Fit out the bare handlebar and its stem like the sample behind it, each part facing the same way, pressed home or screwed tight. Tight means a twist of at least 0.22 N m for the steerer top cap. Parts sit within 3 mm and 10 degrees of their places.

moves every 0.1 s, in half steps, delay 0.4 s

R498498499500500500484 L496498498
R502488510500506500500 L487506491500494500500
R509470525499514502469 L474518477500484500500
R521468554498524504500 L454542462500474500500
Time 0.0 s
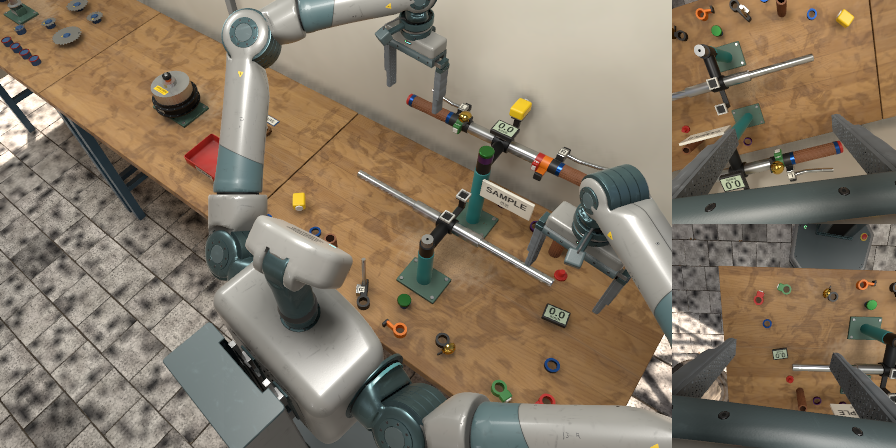C555 R582721365500600500432500573128e597668282 L525710485500600500432500573128e441658478

R535484584495532504485e500474586 L439568452500464500500e439508513
R547510604495536504500e505482607 L431588446500456500500e434512513
R554534612494534503500e509494617 L429598445498452499500e437514512
R557554607494530503500e514512616 L432598444498450499500e442516512
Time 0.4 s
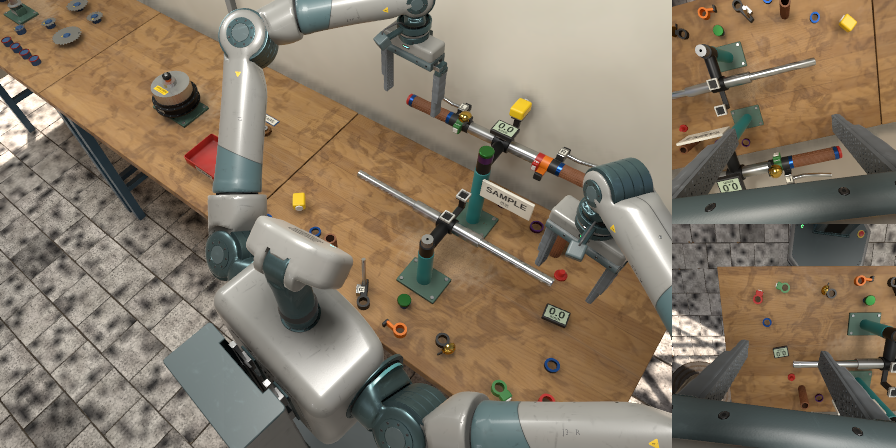C555 R584717369499600500437500578095e597666287 L522713482500600500427500568128e437659479

R559570599493524505500e517526615 L435598443498450499500e451516513
R559584585493516505500e519540607 L435598443498452499500e459522514
R558598571491508504500e521550599 L436598442497452501500e465540524
R554610553491498504500e523562586 L438592445497456501500e471544525
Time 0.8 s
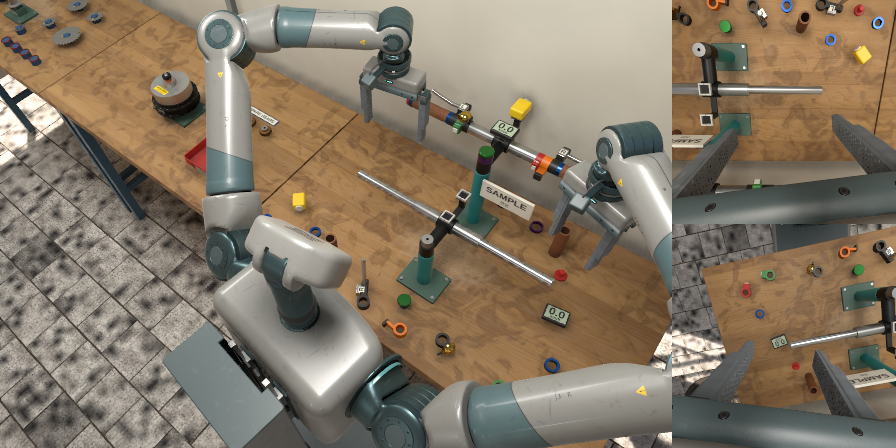C555 R593721387495600496454501589080e597664305 L511730473500600501411500546128e426660481

R549620537490490506500e526570572 L444582452499462502500e480542526
R540628519491480509500e527576557 L457564462500472500500e487544525
R531632501493472510500e528578542 L468546470500480500500e491540522
R524634485493466510500e527580530 L479528480498488499500
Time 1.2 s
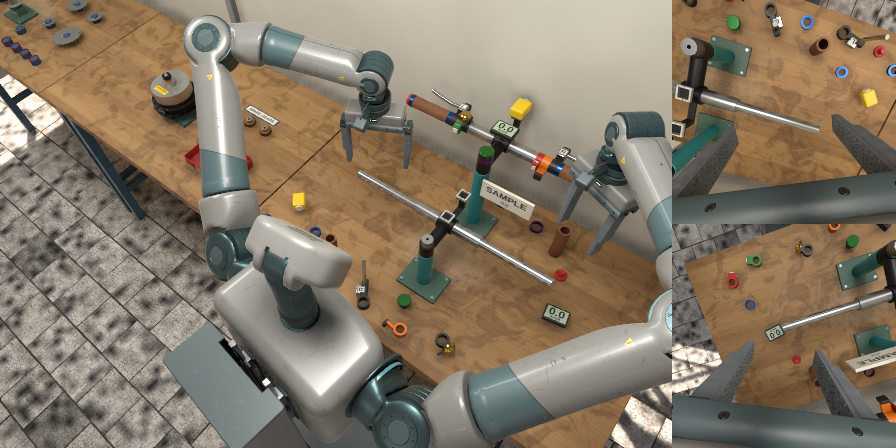C555 R603737400491599490460505592080e600672322 L500747464500600500402500519128e418665484

R516632474494460512500e526580523
R508626468494456512500
R502622465494454515500 L497500496
R500616466495456513500
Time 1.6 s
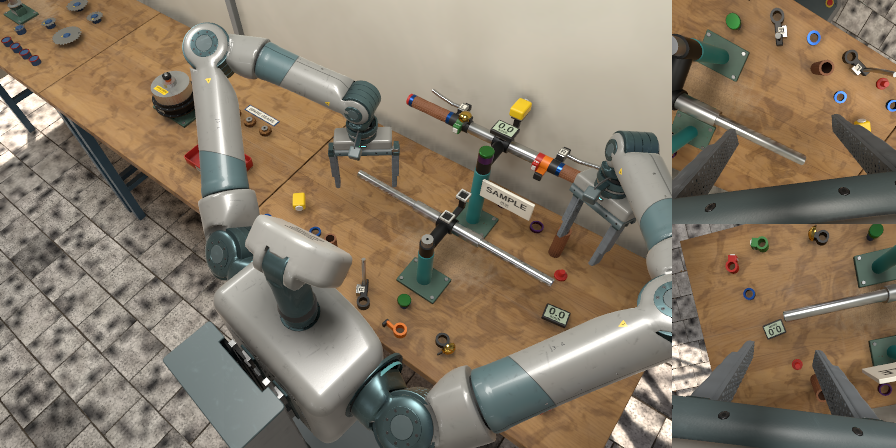C555 R609759403487598483447507584080e605684330 L494756459500600500400500505128e415672487

R496610469497456514500
R494600472498462512500e511562510
R492590476499472511500e507552513
R494572481499482506500
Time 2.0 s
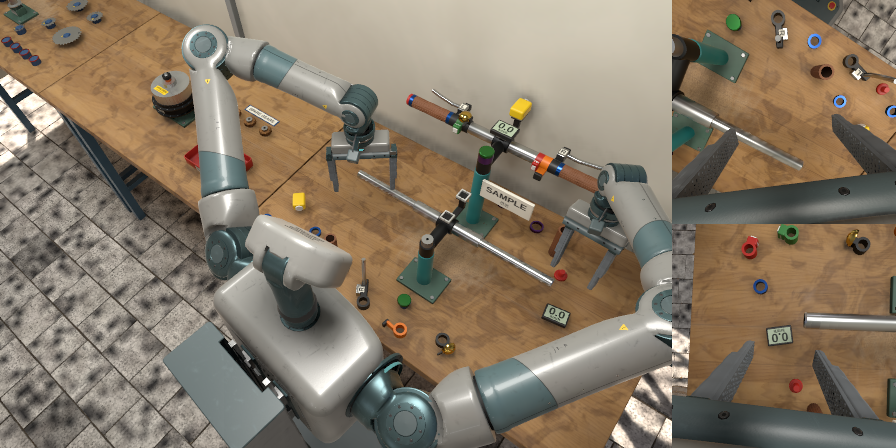C555 R610781397484596475426505567080e609698331 L493757458500600500400500504128e415672487

R494556486
R496536491
hold
hold
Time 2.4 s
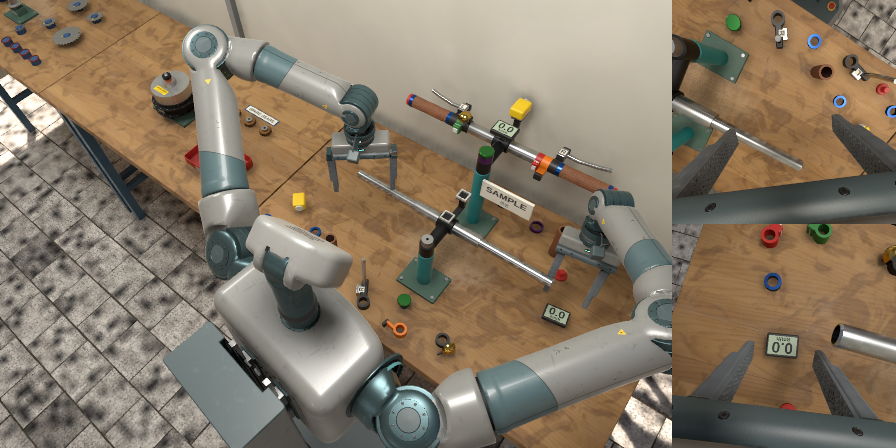C555 R609797393483594471415500552080e611707332 L493757458500600500400500504128e415672487

hold
hold
hold
L499498497
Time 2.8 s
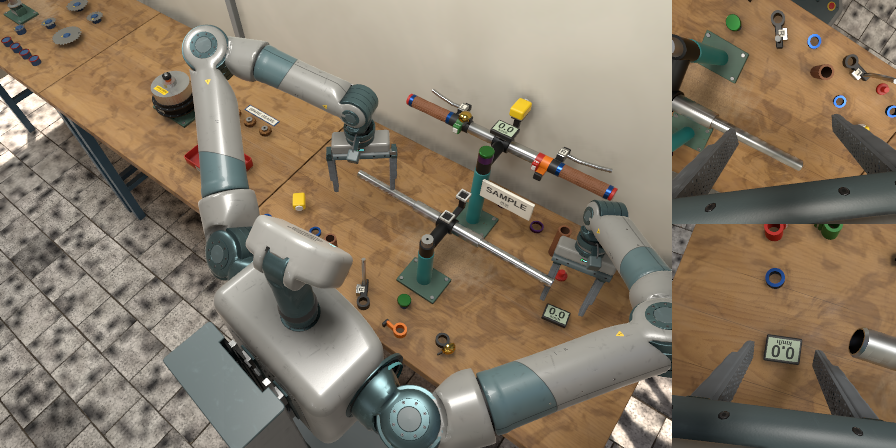C555 R609802392483594471414500551080e611709332 L493757458500600500400500504128e415672487

R497496496
L498498495
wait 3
R498502499 L498498499
R496522495
R495546493
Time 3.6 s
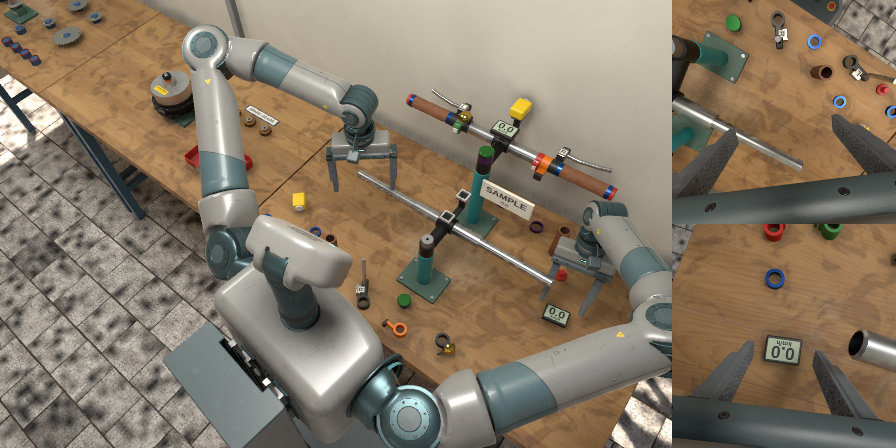C555 R609802392483594471414500551080e611709332 L493757458500600500400500504128e415672487

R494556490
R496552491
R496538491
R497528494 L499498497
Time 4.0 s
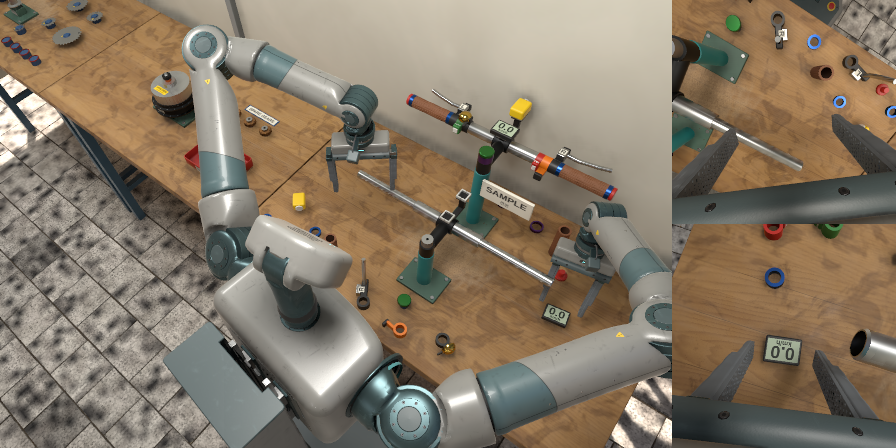C555 R608805392483594470414500551080e611711332 L493757458500600500400500504128e415672487

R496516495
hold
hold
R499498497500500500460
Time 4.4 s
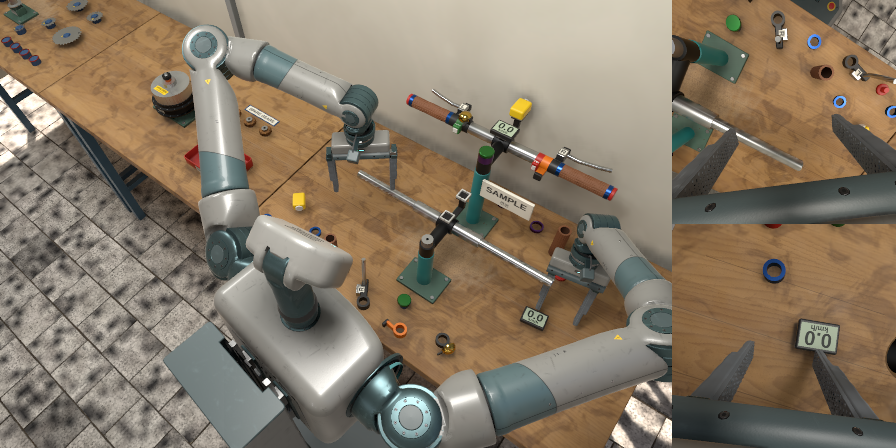C555 R608813391483594470414500551080e612716332 L493757458500600500400500504128e415672487

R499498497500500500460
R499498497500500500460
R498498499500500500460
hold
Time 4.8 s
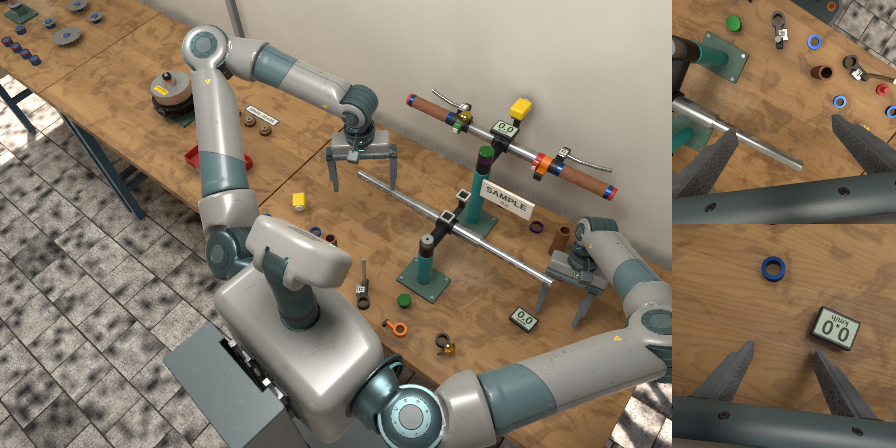C555 R608814391483594470414500551072e612716332 L493757458500600500400500504128e415672487

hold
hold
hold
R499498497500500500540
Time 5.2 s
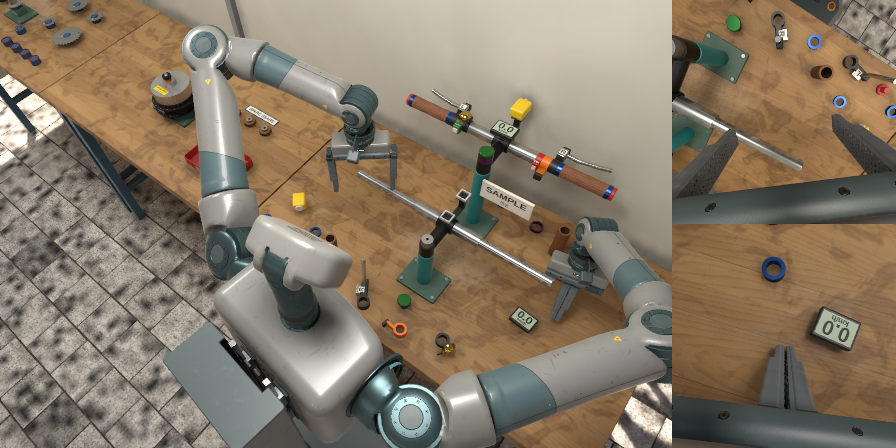C555 R608814390483594470414500551000e612716332 L493757458500600500400500504128e415672487

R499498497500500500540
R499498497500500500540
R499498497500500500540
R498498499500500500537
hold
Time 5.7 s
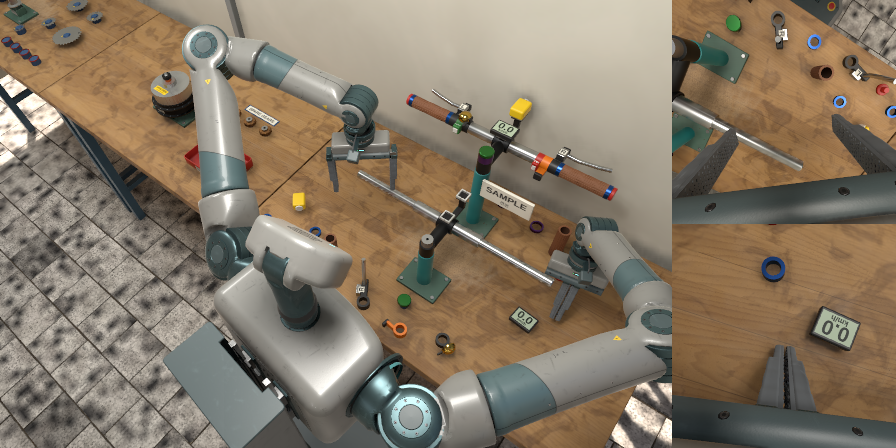C555 R608814390483594470414500551034e612716333 L493757458500600500400500504128e415672487

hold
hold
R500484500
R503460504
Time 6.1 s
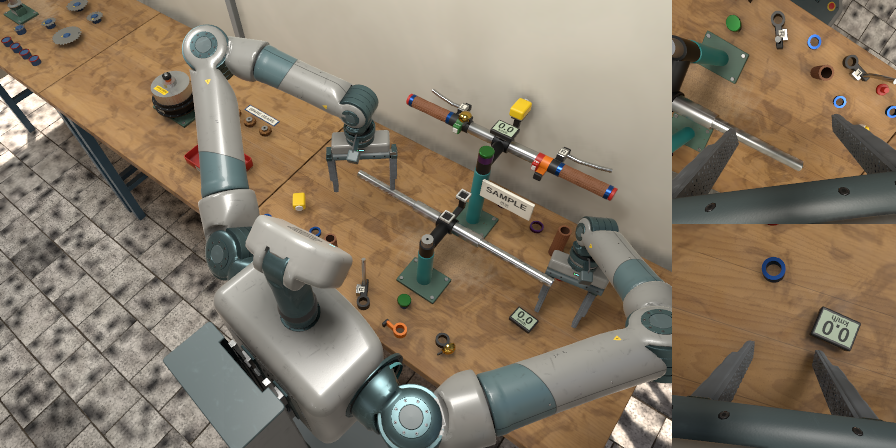C555 R608814391483594470414500551080e612716333 L493757458500600500400500504128e415672487

R505438507e495466504
R505432507
R503442506503508499496
R498464504504518497500
R496480500506530497497
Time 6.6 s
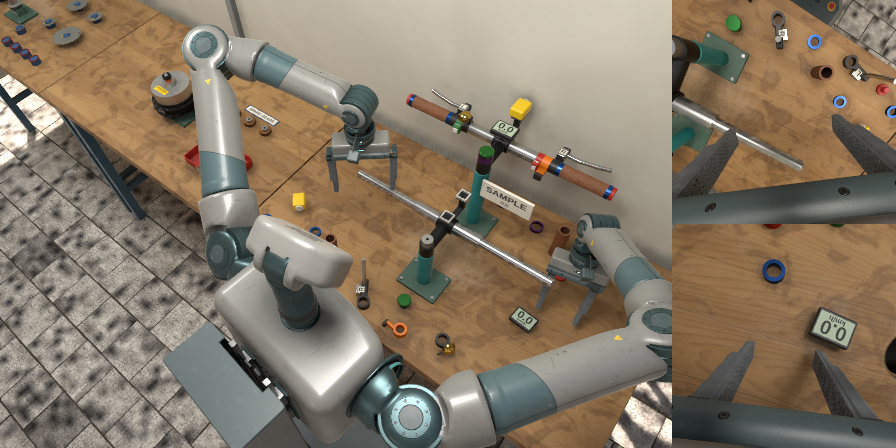C555 R608809391482594470414500551080e612714332 L493757458500600500400500504128e415672487

R492492498507538495500
R489494499509544496497
R486496497509546496500
R486496497510548498500e506494458
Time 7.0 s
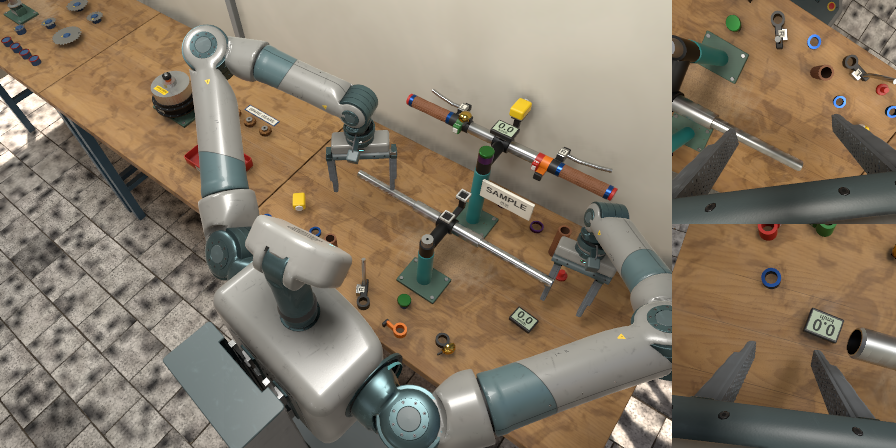C555 R608802392481595474419500558073e612709330 L493757458500600500400500504128e415672487

R486496497509550500500
R486496497508550502495
R486498497507548504500
R488498498507548504500
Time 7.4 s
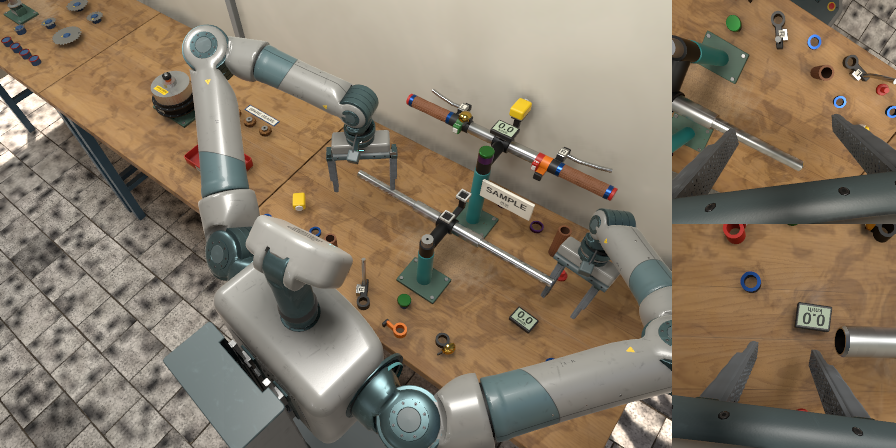C555 R607801392478596484437499578070e613708323 L493757458500600500400500504128e415672487

R486498497506548505500
R486496497506548505500
R486496497507548508500e502502458
R486496497506548510500e501502460
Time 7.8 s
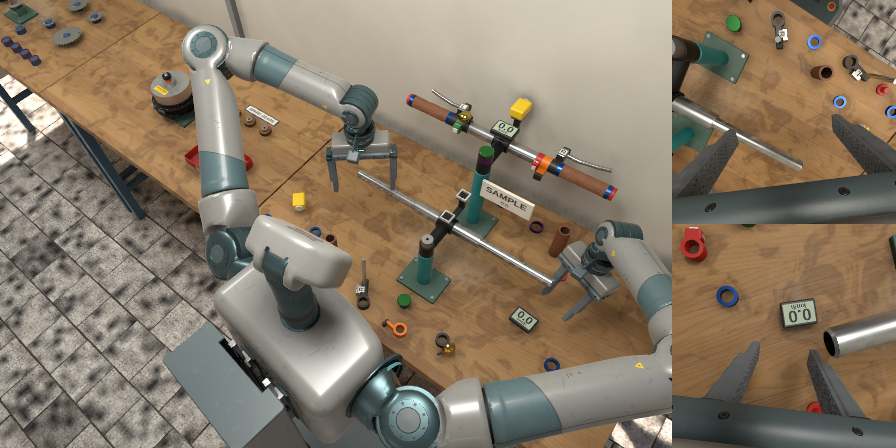C555 R604801392474596495462494592065e614708315 L493757458500600500400500504128e415672487

R486498497505548512500e501504464
R486498497505548512500
R486496497504548513500
R486496497503548515500
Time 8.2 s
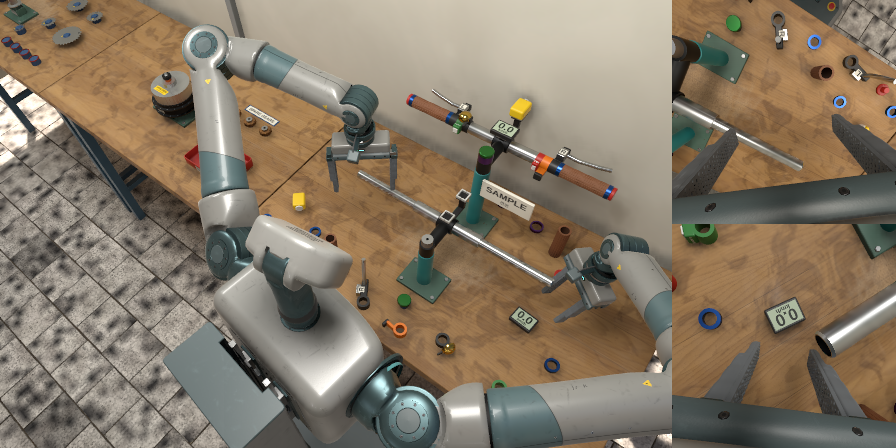C555 R602801392470595507490490599065e614708307 L493757458500600500400500504128e415672487

R486496497503546515500
R486498497502546517500
R484496496501544519500
R484496496502544522500
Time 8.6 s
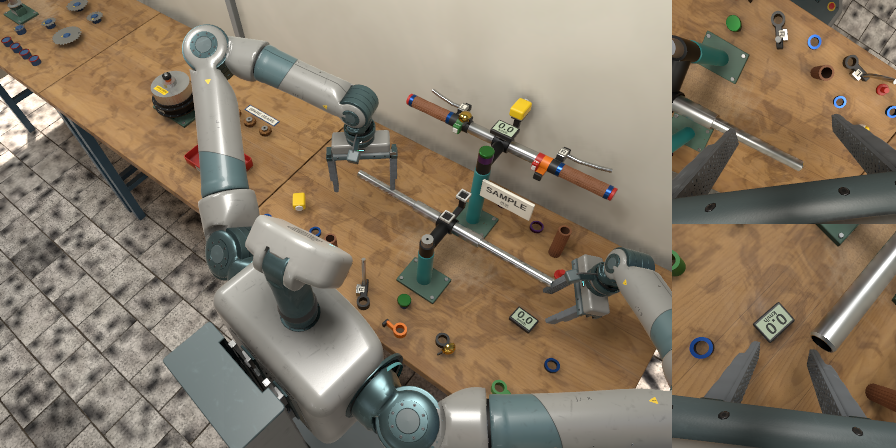C555 R600801391467592518520488597065e614709299 L493757458500600500400500504128e415672487

R482496495502544522500e495508461
R484496496502542522500
R484496496501540521500
R481498493500532518500
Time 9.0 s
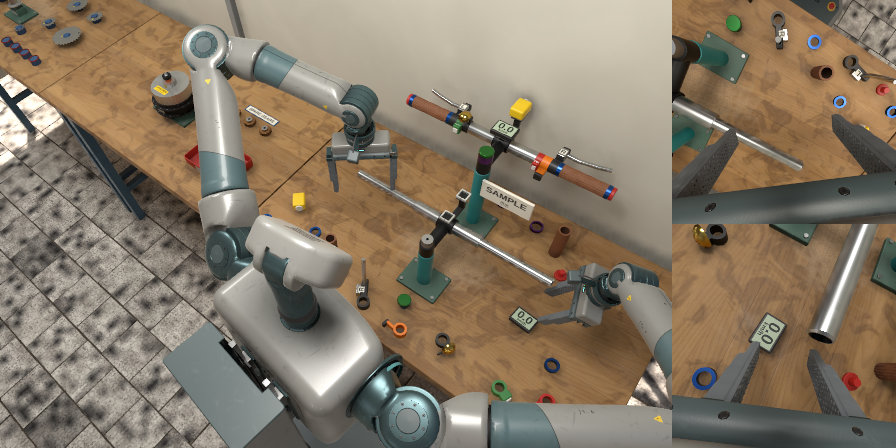C555 R598800391463588529546491588065e614711292 L493757458500600500400500504128e415672487

R476500490500524513500
R472502485500514509500
R470506484502508505500
R472506485
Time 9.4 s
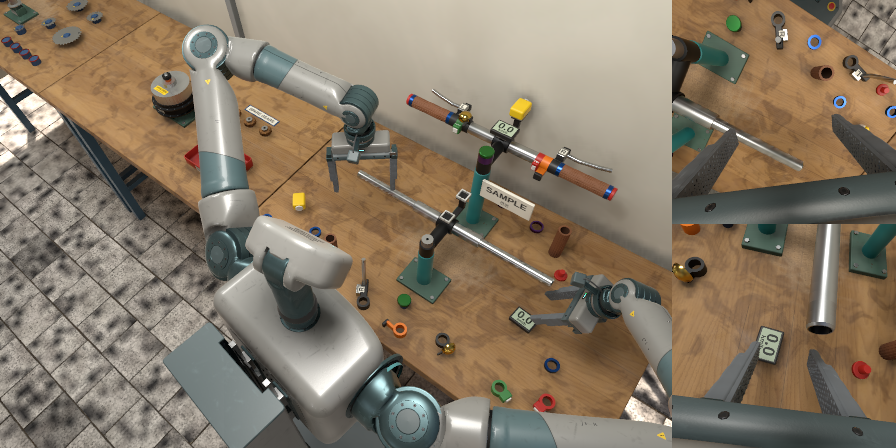C555 R595800390461584538567497575065e613712286 L493757458500600500400500504128e415672487

hold
hold
R496500498
hold
